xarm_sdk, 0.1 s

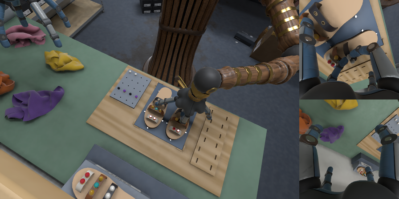R 555 -607 350, 28 1 -96, 47 87 14, 195, tips 0 -110 179, 109 0 179, 0 109 179, -109 0 179. L 682 -4 92, 0 0 -100, -99 13 0, 14, tips 0 16 162, 131 0 170, 0 -17 162, -130 0 170. Camera 945 -174 743, -42 0 -91, -13 99 6
right.set_servo_cartesian([555.4, -607.4, 350.1, 171.5, 13.8, 149.6])
right.set_gripper_position(850)
right.move_thumb(0.0, -109.6, 178.9)
right.move_index(109.4, 0.0, 179.0)
right.move_middle(0.0, 109.4, 179.0)
right.move_ring(-109.4, 0.0, 179.0)
left.set_servo_cartesian([681.5, -4.1, 92.1, 180.0, 0.1, -97.5])
left.set_gripper_position(60)
left.move_thumb(0.0, 16.3, 161.7)
left.move_index(130.9, 0.0, 169.6)
left.move_middle(0.2, -17.0, 162.1)
left.move_ring(-129.5, 0.0, 169.6)

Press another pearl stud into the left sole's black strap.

right.set_servo_cartesian([555.3, -607.4, 350.3, 171.5, 13.8, 149.6])
left.set_servo_cartesian([681.8, -4.4, 95.3, 180.0, 0.1, -97.5])
left.set_gripper_position(63)
left.move_thumb(0.0, 16.3, 160.7)
left.move_index(130.9, 0.0, 170.6)
left.move_middle(0.3, -17.9, 161.9)
left.move_ring(-129.2, 0.0, 169.9)
